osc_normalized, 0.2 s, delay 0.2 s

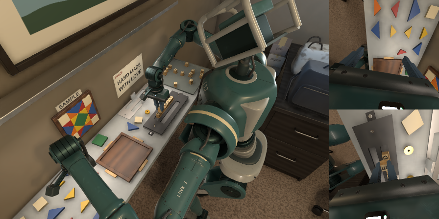R 354 1 72, -11 -1 -99, 99 1 -11, 17. L 336 484 164, 1 0 -100, 99 -16 1, 110. Base. Camera -19 585 802, 35 -59 -73, -87 -50 -1

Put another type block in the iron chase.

[0.005, 0.034, 0.006, 0.000, 0.000, 0.000, 0.84, 0.000, 0.000, 0.000, 0.000, 0.000, 0.000, -1.00, 0.000, 0.000, 0.000]
